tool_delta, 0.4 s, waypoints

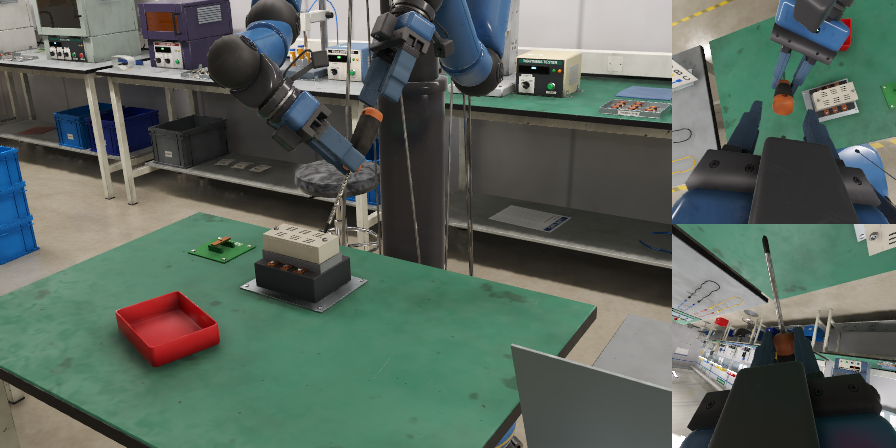R 4 311 1052, 71 70 -2, -34 36 87, 27. L 55 223 1109, -41 78 -48, -49 26 83, 56. Base. Camera 560, -2 36 93, 100 5 0

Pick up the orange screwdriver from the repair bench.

R500500500500500500487 L502500521 B501500500
